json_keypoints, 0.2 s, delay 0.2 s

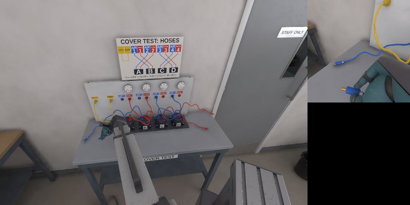R 586 -326 956, 25 50 -83, 76 -63 -15, 0, tips 15 39 122, 18 61 122, 7 32 70, -8 29 64, -17 29 65. Base. Head -64 35. Camera -9 91 1696, 35 -74 -58, -90 -43 0
{"arm": {"points": [556.4, -385.9, 1055.3, 578.4, -319.7, 957.2, 593.7, -332.3, 954.1], "thumb": [15.4, 38.6, 121.9], "index": [17.7, 61.3, 122.3], "middle": [6.6, 32.3, 70.1], "ring": [-7.7, 29.3, 64.2], "little": [-17.0, 29.3, 64.7]}, "base": [0.0, 0.0, 0.000], "head": [-1.123, 0.615]}

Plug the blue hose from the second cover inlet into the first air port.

{"arm": {"points": [517.2, -414.4, 1128.7, 560.2, -351.4, 1035.5, 569.9, -368.3, 1030.8], "thumb": [18.0, 59.3, 112.8], "index": [19.9, 41.1, 115.0], "middle": [6.6, 32.5, 70.6], "ring": [-7.9, 29.4, 62.4], "little": [-14.9, 30.2, 64.7]}, "base": [0.0, 0.1, 0.000]}
